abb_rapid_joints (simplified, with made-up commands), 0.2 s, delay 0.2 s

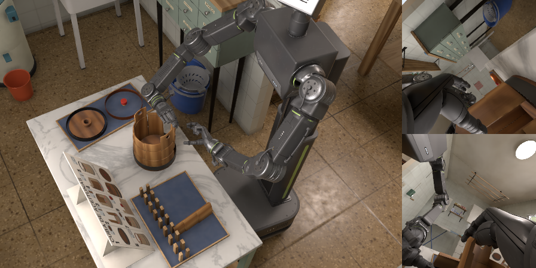R joints 41 29 -70 50 163 -81 -110, 458 -72 213, -24 83 -50, 11 53 84, 0, tips 0 52 96, 17 32 101, 6 41 105, -8 36 48, -18 34 44. L joints 40 23 -110 77 -116 -40 76, 409 -70 126, 86 -50 -6, 50 87 -2, 78, tips 12 6 104, 20 -84 106, 5 -85 106, -8 -34 55, -18 -33 50. Torso joints 923. Base. Camera 836 906 1637, -26 -52 -82, -92 38 6
T_ROB_R: MoveAbsJ [41.5,29.0,-70.0,50.1,162.9,-80.9,-109.6], v10, fine, tool0;
T_ROB_R: g_MoveTo 0.0;
T_ROB_R: Set_thumb [0.0,52.0,96.2];
T_ROB_R: Set_index [16.5,31.6,100.9];
T_ROB_R: Set_middle [5.8,41.4,105.2];
T_ROB_R: Set_ring [-8.1,35.5,48.4];
T_ROB_R: Set_little [-17.9,34.1,44.1];
T_ROB_L: MoveAbsJ [40.4,22.9,-109.7,76.7,-116.2,-40.3,76.4], v10, fine, tool0;
T_ROB_L: g_MoveTo 77.7;
T_ROB_L: Set_thumb [12.3,5.6,104.4];
T_ROB_L: Set_index [20.1,-84.4,105.5];
T_ROB_L: Set_middle [5.0,-84.9,105.7];
T_ROB_L: Set_ring [-8.2,-33.8,55.2];
T_ROB_L: Set_little [-18.0,-33.3,50.1];
Set_torso [923.0];
Set_base [0.0,0.0,0.0];

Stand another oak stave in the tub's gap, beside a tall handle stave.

T_ROB_R: MoveAbsJ [41.5,28.9,-70.0,49.9,163.0,-81.0,-109.6], v10, fine, tool0;
T_ROB_R: Set_thumb [13.2,43.0,102.9];
T_ROB_R: Set_index [19.3,38.9,104.6];
T_ROB_R: Set_middle [4.8,38.8,103.8];
T_ROB_R: Set_ring [-8.1,34.5,51.4];
T_ROB_R: Set_little [-17.9,34.2,45.6];
T_ROB_L: MoveAbsJ [35.7,20.2,-103.5,74.5,-110.4,-38.8,68.3], v150, fine, tool0;
T_ROB_L: g_MoveTo 77.6;
T_ROB_L: Set_thumb [12.4,5.6,104.5];
T_ROB_L: Set_index [20.1,-84.1,105.5];
T_ROB_L: Set_middle [5.0,-85.1,105.7];
T_ROB_L: Set_ring [-8.2,-33.7,55.1];
T_ROB_L: Set_little [-17.8,-33.3,50.2];
